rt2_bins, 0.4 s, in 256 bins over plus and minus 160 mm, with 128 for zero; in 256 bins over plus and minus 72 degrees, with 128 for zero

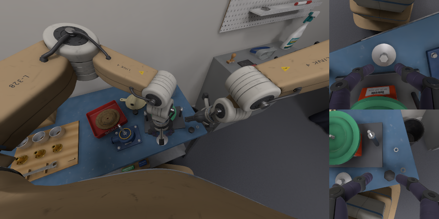R 354 -105 130, 34 19 -92, 20 -97 -12, 39, tips 0 -28 146, 0 28 146. L 289 42 76, 0 0 -100, -18 98 0, 33, tips 0 25 146, 0 -25 147. Base. Head 6 56. Camera 93 7 592, 55 6 -83, 11 -99 0

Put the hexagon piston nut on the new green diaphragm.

0 128 128 128 128 128 128 176 128 128 128 128 128 128 128 128 116 128 128 162 206 128 125 127 128 135 126 128 128 128 128 128
